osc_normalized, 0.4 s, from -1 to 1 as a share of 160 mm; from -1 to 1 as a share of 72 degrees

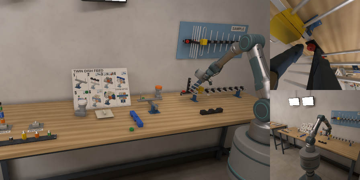R 641 -227 114, 55 21 -81, -37 93 0, 36. Base. Camera -178 1232 631, 68 -66 -33, -68 -73 5

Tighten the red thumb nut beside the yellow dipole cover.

[-0.355, -0.030, 0.423, -0.006, 0.019, -0.073, -0.27, 0.000, 0.000, 0.000]
